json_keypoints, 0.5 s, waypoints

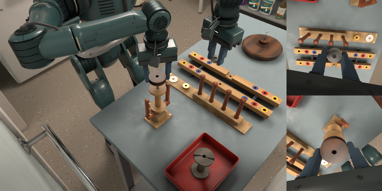R 445 -125 219, 0 0 -100, -58 -81 0, 55. L 542 38 249, 0 0 -100, -99 16 0, 29. Base. Camera 820 -498 736, -51 42 -75, 69 73 -6
{"right": {"points": [444.6, -125.2, 339.4, 466.4, -94.3, 219.5, 422.9, -155.2, 219.3]}, "left": {"points": [542.5, 38.3, 369.1, 518.1, 42.0, 249.2, 566.1, 34.5, 249.0]}, "base": [0.0, 0.0, 0.000]}

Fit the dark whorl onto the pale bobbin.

{"right": {"points": [444.7, -125.2, 326.5, 462.1, -100.5, 206.6, 427.4, -149.0, 206.4]}, "left": {"points": [541.6, 38.5, 368.8, 524.5, 40.6, 248.8, 558.9, 35.1, 248.8]}, "base": [0.5, 0.0, 0.001]}
